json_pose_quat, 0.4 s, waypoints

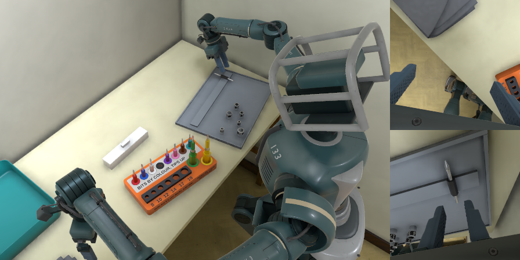R 392 -565 76, -44 11 -89, -23 -97 0, 29. L 490 351 251, 0 0 -100, 26 -97 0, 110. Base. Camera 161 638 1060, 19 -63 -76, -96 -29 1
{"right": {"position": [0.392, -0.565, 0.076], "rotation": [0.028, -0.966, 0.114, 0.231], "gripper": 0.029}, "left": {"position": [0.490, 0.351, 0.251], "rotation": [0.000, 0.991, 0.130, -0.001], "gripper": 0.110}, "base": [0.000, 0.000, 0.000]}

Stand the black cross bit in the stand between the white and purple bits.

{"right": {"position": [0.392, -0.566, 0.031], "rotation": [0.034, -0.958, 0.121, 0.256]}}
